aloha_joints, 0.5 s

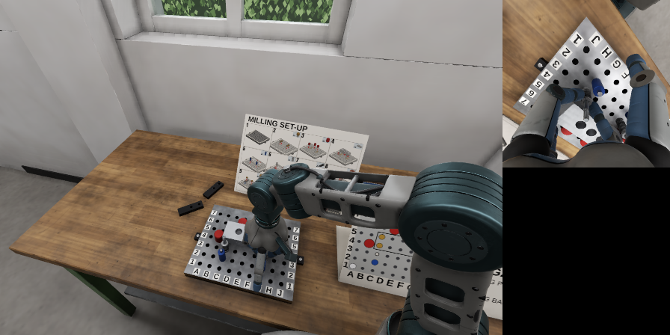R joints 38 -104 16 110 0 54 -25, 336 225 930, 0 0 -100, -1 100 0, 16, tips 0 -17 157, 97 0 156, 0 17 157, -98 0 155. Torso joints 575. Base. Head 14 43. Camera 20 184 1552, 71 18 -68, 25 -97 0
[0.668, -1.820, 0.274, 1.919, 0.001, 0.951, -0.428, 0.10, 0.000, -0.017, 0.157, 0.097, 0.000, 0.156, 0.000, 0.017, 0.157, -0.098, 0.000, 0.155, 0.575, 0.000, 0.000, 0.000, 0.249, 0.751]

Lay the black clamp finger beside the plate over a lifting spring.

[0.668, -1.820, 0.274, 1.919, 0.001, 0.951, -0.428, 0.17, 0.000, -0.024, 0.157, 0.116, 0.000, 0.144, 0.000, 0.024, 0.157, -0.115, 0.000, 0.145, 0.575, 0.000, 0.000, 0.000, 0.247, 0.752]
